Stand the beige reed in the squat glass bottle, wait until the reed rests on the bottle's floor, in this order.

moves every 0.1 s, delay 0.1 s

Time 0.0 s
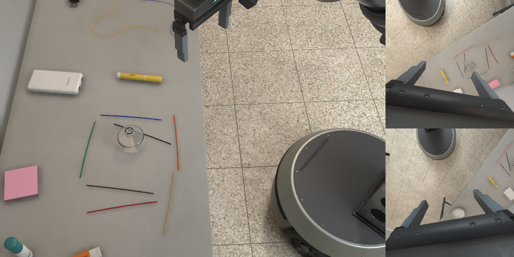C558 R552615471500600500432500427110e618540486 L506650397500600500432500427110e521555342

hold
R500502500 L500502500
R500509500e500509500 L500509500e500509500
R500517500e500518500 L500517500e500518500
R500524500e500523501 L500524500e500524500
R500526500e499523502 L500526500e498524501
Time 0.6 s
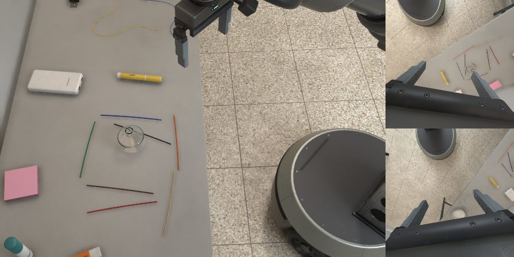C558 R552621471500600500432500427110e618546486 L505657397500600500432500427110e521562342

R501525500e499523502 L501525500e499523501
R501523500e500522501 L501522500e500522500
R501522500e500522500 L500521500e500522500
R500519500e501521499 L500519500e501521500
R500513500e502518496 L500514500e503517499
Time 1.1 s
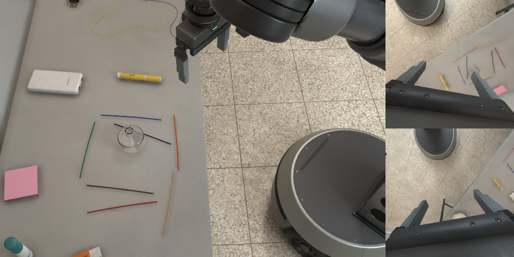C558 R552633471500600500432500427110e618558486 L506669397500600500432500427110e521573342

hold
hold
hold
hold
hold
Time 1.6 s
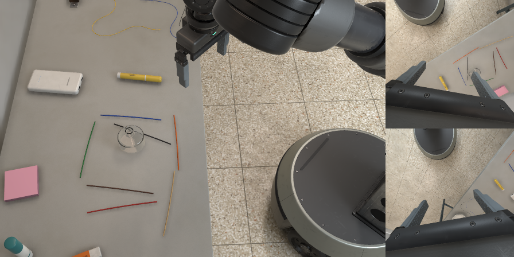C558 R552634471500600500432500427110e618560485 L506670397500600500432500427110e521575342

L496505489498503499460
L493511476496507499460
L489517465495510498460
L486521458493512497460
L485523454492514497460
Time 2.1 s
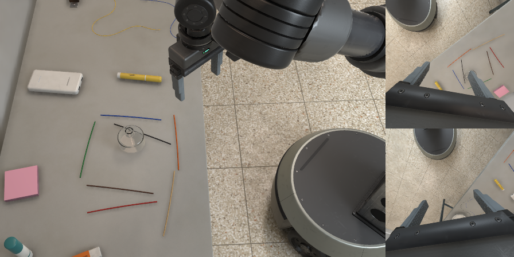C558 R552634471500600500432500427110e618560486 L501676384503600493423497436079e520580337

L486523455491515497460
L486523457491516498460
L487523459491516498470
L488523462491516497500
L488522465491515497500
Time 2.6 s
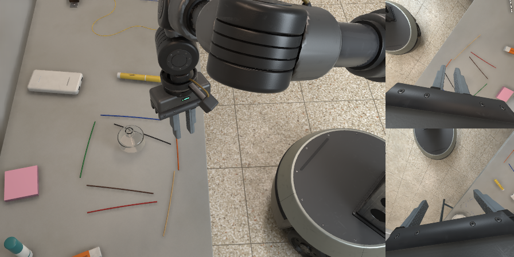C558 R552635471500600500432500427110e618560486 L494689362504597477408494461020e517587335

L489521469491515497500
L490521471491516497500
L492520475491516498500
L493519478491516498500
L494519482491516497500
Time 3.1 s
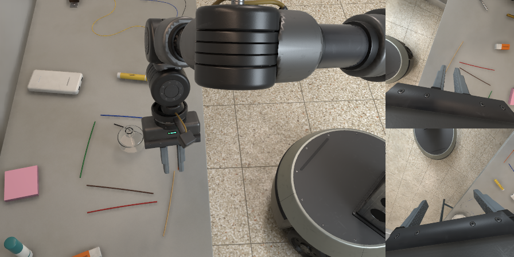C558 R552635471500600500432500427110e618560486 L489700348500592461401496489020e512592339

L494518485491515497500
L495516489492514498500
L497513493494512498500
L499513496496507499500
L499513497498503500500
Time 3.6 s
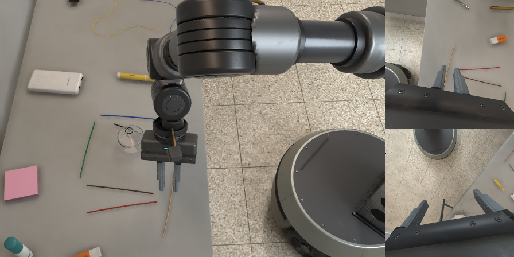C558 R552635471500600500432500427110e618560486 L487708342494587450401500511020e507597347

hold
L500503500
hold
hold
hold
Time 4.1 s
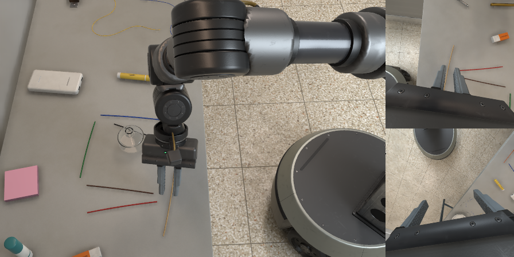C558 R552635471500600500432500427110e618560486 L486710342494586450401500512020e506599348

hold
L501512499
L501523499
L500526499
L500520500
L500514500
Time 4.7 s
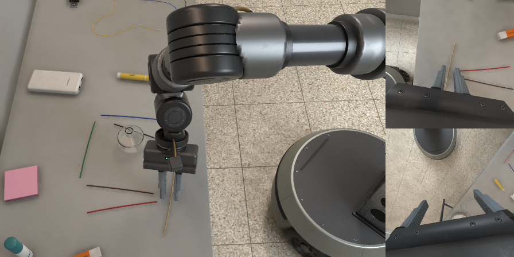C558 R552635471500600500432500427110e618560486 L486718341494586450401500512020e503605350

L501509500
hold
hold
hold
L501501500501500500480
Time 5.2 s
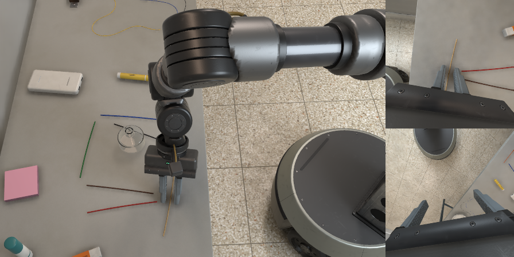C558 R552635471500600500432500427110e618560486 L486721341494586450401500512020e503607351

hold
hold
L499501501500500500500
L498501500
hold
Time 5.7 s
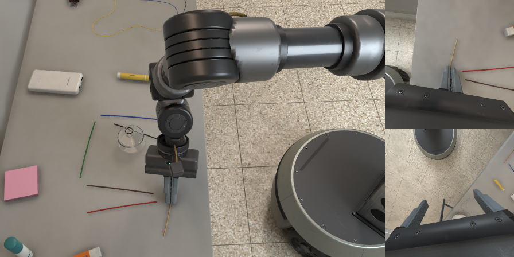C558 R552635471500600500432500427110e618560486 L487721342494587450401500512001e503607351

hold
hold
L498491501504498501500
L496481502508496503500
L495472504512494505500
L494468506514493506500
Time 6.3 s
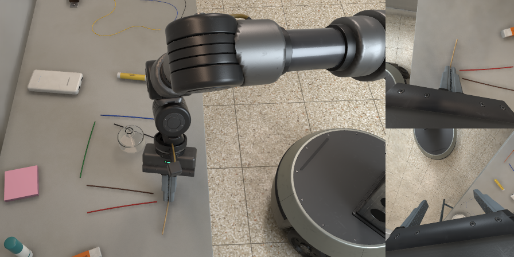C558 R552635471500600500432500427110e618560486 L485716342493590457400497508001e508602340

L492468511516492506500
L490469514516492505500
L489472516516492505500
L488473518516492506500
L488475520516492506500
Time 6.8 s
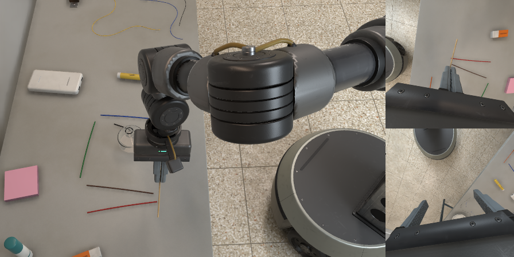C558 R552635471500600500432500427110e618560486 L481701349488598483401487492001e521597320

L487476521516492506500
L487479522515492505500
L487481524515492505500
L486483524516492506500
L487485524516492506500
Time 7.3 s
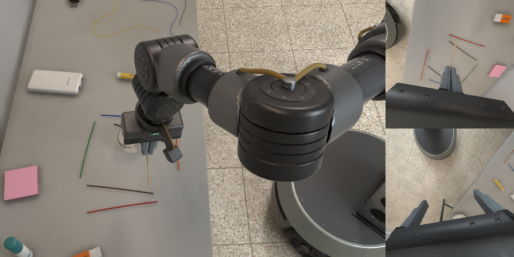C558 R552635471500600500432500427110e618560486 L474689360479597508405482473001e528599312

L487487524516492506500
L488488523516492506500
L488490522517492506500
L489492522517492506500
L490494520516493506500
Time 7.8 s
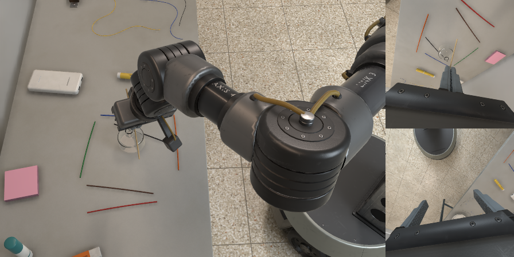C558 R552635471500600500432500427110e618560486 L467683372467589532413483454001e531605306

L491495518516493506500
L492497515516492506500
L493499513516492506500
L495501510516492506500
L496502507516492506500
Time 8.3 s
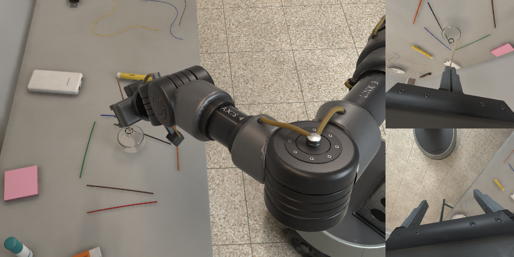C558 R552635471500600500432500427110e618560486 L463682381453573550421490439001e535608302

L498503502516492506500
L500504499516492506500
L501504497514493505500
L502505496511495504500
L501503497506497503500
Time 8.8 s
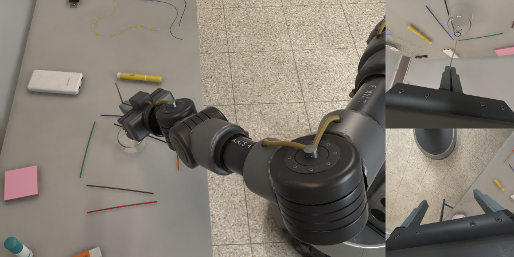C558 R552635471500600500432500427110e618560486 L463684381439553559431502428001e537610299

hold
hold
L499501502
L498503502
L498506502
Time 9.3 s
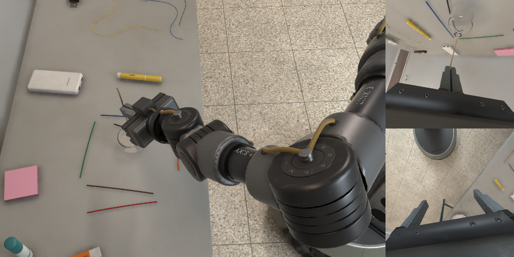C558 R552635471500600500432500427110e618560486 L462685381437550560432503427001e537611300

L499507501
L501510500
L501514500
L501519500
L500522500
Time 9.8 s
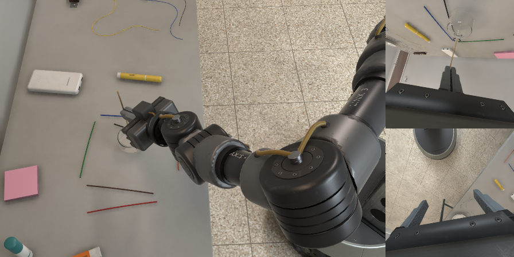C558 R552635471500600500432500427110e618560486 L462690381437550560432503427001e534615301

L500522500
L500520500
L501516500
L500511500
L500506501
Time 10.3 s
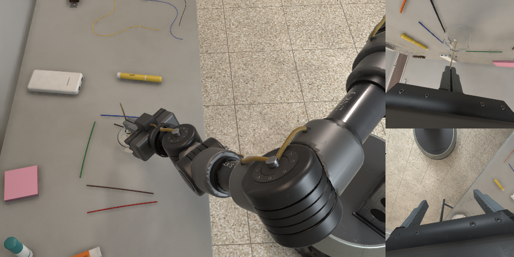C558 R552635471500600500432500427110e618560486 L462700381437550560432503427001e531621303

hold
hold
hold
L500502499500500499540
L500502499500500499540
L501502500499500500540
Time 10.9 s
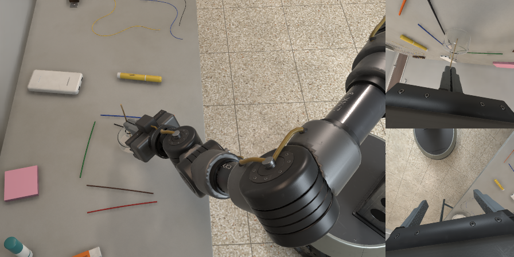C558 R552635471500600500432500427110e618560486 L462701381437550560432503427001e531621303

L501502500499500500540
L500499500500500500527
hold
hold
hold
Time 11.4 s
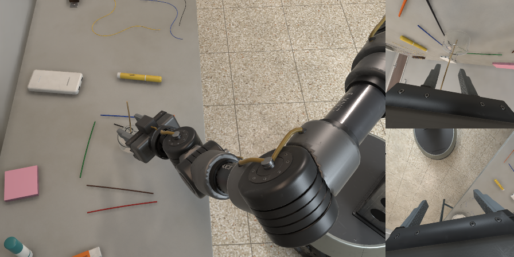C558 R552635471500600500432500427110e618560486 L462701381437550560432503427044e531621303

L501499499
L507495494
L514489487
L522482480
L527478475
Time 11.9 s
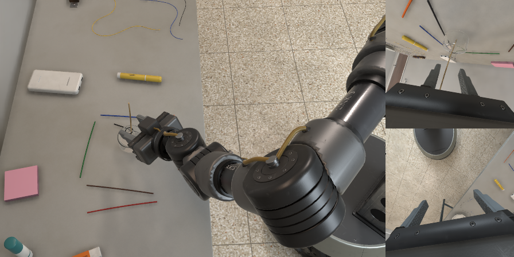C558 R552635471500600500432500427110e618560486 L466698377437550560432503426044e534615301

L525480477
L519485483
L510492491
hold
L501500500
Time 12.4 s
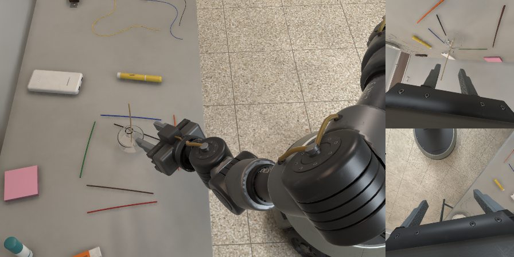C558 R552635471500600500432500427110e618560486 L475691368437550560432503426044e541605298

hold
hold
L500499500
hold
hold
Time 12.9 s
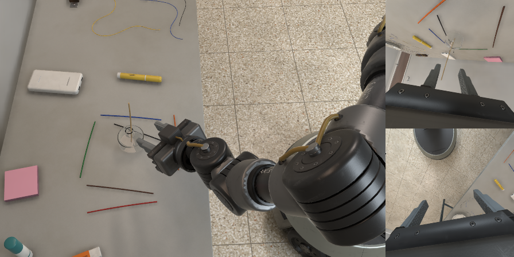C558 R552635471500600500432500427110e618560486 L475690368437550560432503427044e541604298

hold
hold
hold
hold
hold
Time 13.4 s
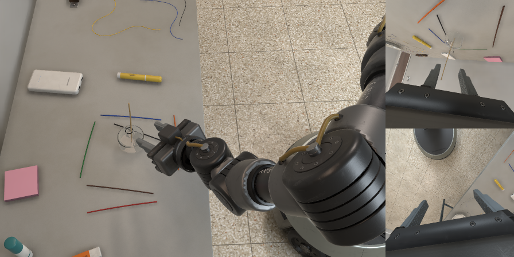C558 R552635471500600500432500427110e618560486 L475690368437550560432503426044e541604298

hold
hold
hold
hold
hold
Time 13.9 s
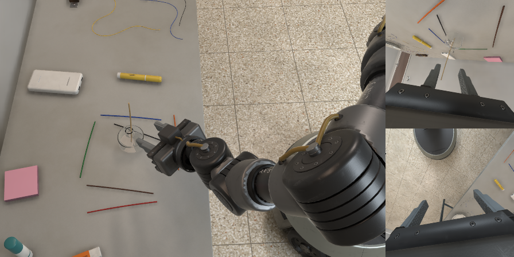C558 R552635471500600500432500427110e618560486 L475691368437550560432503426044e541605298

hold
hold
hold
hold
hold
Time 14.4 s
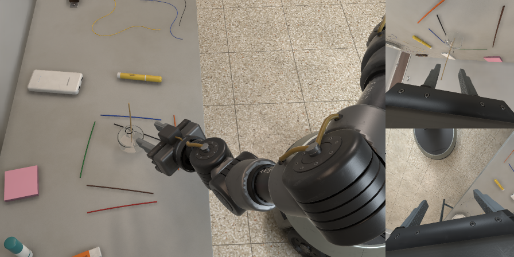C558 R552635471500600500432500427110e618560486 L475691368437550560432503426044e541605298

hold
hold
hold
hold
hold
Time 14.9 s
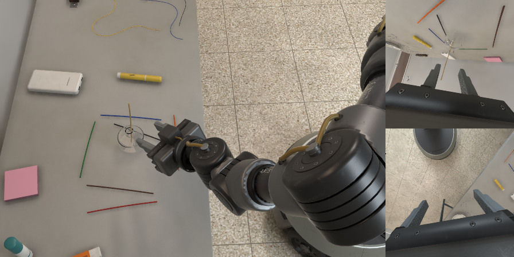C558 R552635471500600500432500427110e618560486 L475691368437550560432503426044e541605298

done
